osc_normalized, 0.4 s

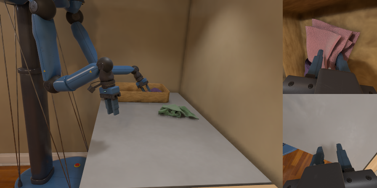R 436 -329 952, 20 -6 -98, 75 -63 19, 34. L 620 403 848, 55 -7 -83, -82 11 -56, 34. Base. Camera 564 -1198 1306, 0 96 -28, 100 2 6

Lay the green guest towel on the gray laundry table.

[0.000, 0.000, 0.000, 0.000, 0.000, 0.000, 0.29, -0.159, 0.026, 0.222, 0.014, 0.086, 0.000, 0.28, 0.000, 0.000, 0.000]
